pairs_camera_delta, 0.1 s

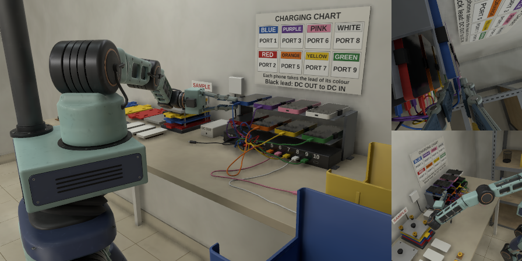R 132 -100 1237, 89 10 -45, -4 -96 -28, 16. Base. Camera 417, -3 -96 -28

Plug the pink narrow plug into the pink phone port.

position x=-10 y=-1 z=+5 rotation rx=+0.0 ry=+0.0 rz=+0.1 | base forward=+0 left=+0 turn_left=+0.0
